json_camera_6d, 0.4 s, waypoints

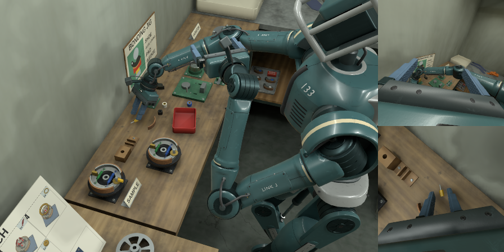R -208 -47 1524, -40 82 41, -58 -57 58, 30. L 70 -223 1075, -29 -62 73, 96 -21 20, 110. Base. Camera 1888, 0 -72 -70
{"right": {"position": [-0.208, -0.047, 1.524], "rotation": [-0.707, 0.006, -0.707, -0.584, -0.569, 0.579], "gripper": 0.030}, "left": {"position": [0.070, -0.223, 1.075], "rotation": [-0.035, -0.757, -0.652, 0.957, -0.213, 0.196], "gripper": 0.110}, "base": [0.000, 0.000, 0.000]}

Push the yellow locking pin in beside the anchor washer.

{"right": {"position": [-0.209, -0.028, 1.540], "rotation": [-0.707, 0.006, -0.707, -0.584, -0.569, 0.578], "gripper": 0.022}, "left": {"position": [0.070, -0.223, 1.075], "rotation": [-0.035, -0.758, -0.652, 0.957, -0.213, 0.196], "gripper": 0.110}, "base": [0.000, 0.000, 0.000]}
